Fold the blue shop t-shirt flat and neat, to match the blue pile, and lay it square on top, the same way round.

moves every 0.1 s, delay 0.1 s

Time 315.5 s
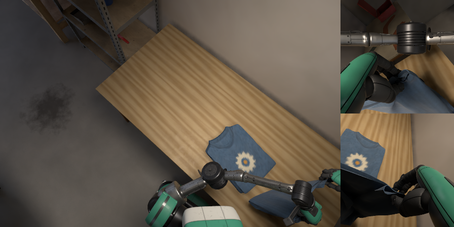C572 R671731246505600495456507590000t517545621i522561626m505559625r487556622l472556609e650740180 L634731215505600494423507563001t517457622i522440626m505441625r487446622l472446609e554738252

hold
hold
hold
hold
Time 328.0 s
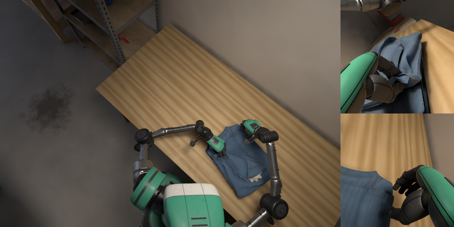C572 R614786313509599490470512595035t515522624i521572625m504572625r488573621l472574609e628764217 L576806284529589466430544556002t517457623i523441626m505440626r487446622l472446609e467796305

R521488469502503502500
R522490466502503502500
R522491464502504502500
R522490463502504502500
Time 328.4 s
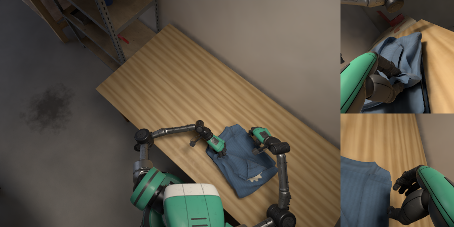C572 R622781301506600493474508596035t515522624i521572625m504572625r488573621l472574609e634764204 L576806284529589466429544556002t517457623i523441626m505440626r487446622l472446609e467796304

R522491462502504503500
R521492463502503502500
R520493464502503502500e505498460
R517493465502504502500t500499500
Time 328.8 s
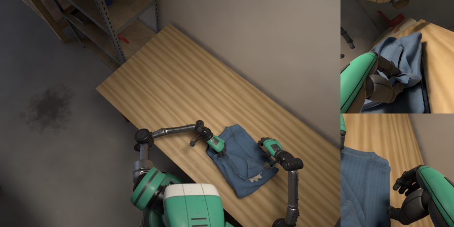C572 R631778285503600497479503598035t515522624i521572625m504572625r488573621l472574609e638766188 L576806284529589466429544556002t517457623i523441626m505440626r487446622l472446609e467796304

R514493466502505502500
R511493468501506501500i500501500m500501500r500501500l500501500
R509494468500507501500t500499500
R506494467499507501500t500498500i500502500m500501500r500501500l500502500
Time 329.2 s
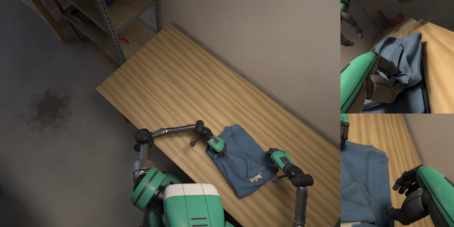C572 R637775271501600501486499599036t515522624i521572625m504572625r488573621l472574609e639764173 L576806284529590466429544556002t517457623i523441626m505440626r487446622l472446609e467796305

R503495465499507500500i500501500m500501500
R502495465500507500500i500501500m500501500r500501500
R500496467500507500500
R499497471499506500500i500501500m500501500
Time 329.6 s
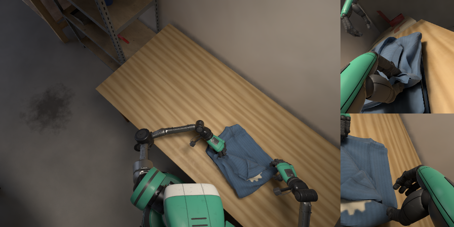C572 R639773257501600501496499600039t515520624i521574626m504574625r488574621l472576609e636762158 L576806284529589466429544556002t517457623i523441626m505440626r487446622l472446609e467796305

R499498478499505500500
R500498485
R500499493500502501500
hold
